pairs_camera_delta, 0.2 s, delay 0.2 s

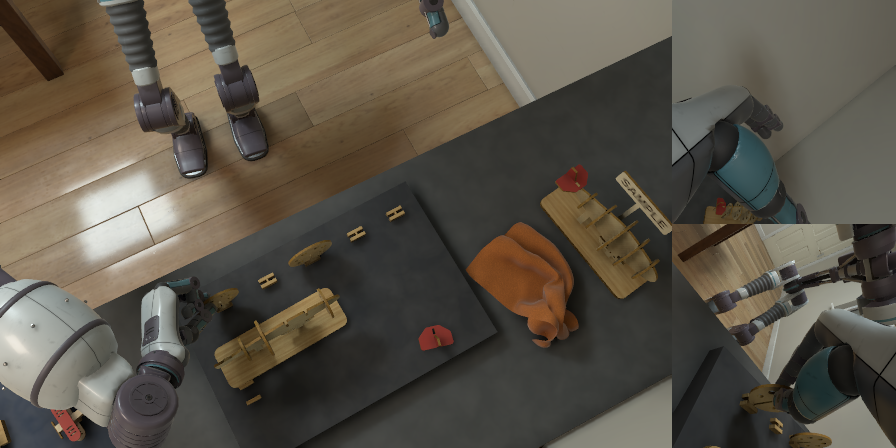R -217 133 1090, 46 -11 88, -40 -91 10, 0, tips 21 48 152, 25 67 155, 9 54 86. L 165 -264 734, 61 79 0, -78 60 -18, 119, tips 21 13 152, 30 -130 154, 6 -130 154. Camera 1984, 0 -29 -96

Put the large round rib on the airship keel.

R: position x=+21 y=-17 z=-56 rotation rx=-0.1 ry=+4.0 rz=+12.3 thumb thumb_x=+1 thumb_y=+9 thumb_z=-3 index index_x=+2 index_y=-10 index_z=-3 middle middle_x=+0 middle_y=+0 middle_z=-6 | L: position x=+0 y=+0 z=+0
